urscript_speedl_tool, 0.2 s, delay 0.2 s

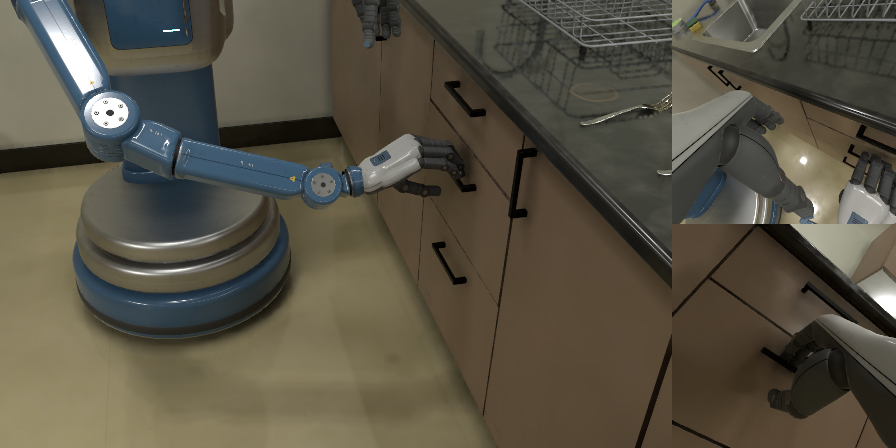R 223 812 1399, 82 54 21, 52 -84 14, 45, tips 21 35 177, 30 103 179, 6 99 178, -18 102 174, -39 103 155. L 91 535 1516, 11 96 -24, -36 -19 -92, 136, tips 21 15 175, 30 -148 177, 6 -149 178, -18 -150 173, -40 -147 146. Camera 933, 0 55 83, 100 1 0

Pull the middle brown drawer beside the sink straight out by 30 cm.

speedl(in_tool([0.006, -0.094, -0.157, 0.00, 0.00, 0.00]), a=5) # right
rq_move(179) # right
set_thumb([0.000, 0.000, 0.000]) # right
set_index([0.000, -0.014, -0.005]) # right
set_middle([0.000, 0.000, 0.000]) # right
set_ring([0.000, -0.006, -0.001]) # right
set_little([0.000, 0.000, 0.000]) # right
speedl(in_tool([-0.005, 0.009, -0.003, 0.00, 0.00, 0.00]), a=5) # left
rq_move(0) # left
set_thumb([0.000, 0.000, 0.000]) # left
set_index([0.000, 0.000, 0.000]) # left
set_middle([0.000, 0.000, 0.000]) # left
set_ring([0.000, 0.000, 0.000]) # left
set_little([0.000, 0.000, 0.000]) # left
